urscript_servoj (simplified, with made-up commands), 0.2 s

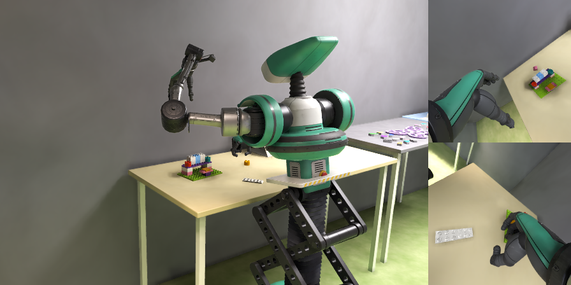R joints 54 38 -48 108 79 -75 -35, 457 -42 851, 2 2 -100, 7 100 2, 25, tips 16 19 107, 17 75 108, 7 43 74, -10 40 66, -21 39 59. L joints 98 60 -45 110 76 -106 41, 489 263 1164, 0 0 -100, -100 0 0, 96, tips 15 12 123, 21 -106 124, 4 -106 125, -13 -107 122, -28 -104 102. Torso joints 202. Base. Camera -1095 1210 1428, 79 -56 -25, -57 -82 2
right: servoj([0.9420, 0.6658, -0.8451, 1.8789, 1.3787, -1.3023, -0.6076])
right: rq_move(188)
right: set_thumb([0.016, 0.019, 0.107])
right: set_index([0.017, 0.075, 0.108])
right: set_middle([0.007, 0.043, 0.074])
right: set_ring([-0.010, 0.040, 0.066])
right: set_little([-0.021, 0.039, 0.059])
left: servoj([1.7114, 1.0463, -0.7813, 1.9233, 1.3212, -1.8422, 0.7092])
left: rq_move(0)
left: set_thumb([0.015, 0.012, 0.123])
left: set_index([0.021, -0.106, 0.124])
left: set_middle([0.004, -0.106, 0.125])
left: set_ring([-0.013, -0.107, 0.122])
left: set_little([-0.028, -0.104, 0.102])
set_torso([0.202])
set_base([0.000, 0.000, 0.0000])

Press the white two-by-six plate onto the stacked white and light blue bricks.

right: servoj([0.9198, 0.6721, -0.8650, 1.8886, 1.4538, -1.3504, -0.7712])
right: set_thumb([0.016, 0.018, 0.107])
right: set_index([0.017, 0.074, 0.108])
right: set_middle([0.007, 0.044, 0.074])
set_base([0.000, 0.000, -0.0001])
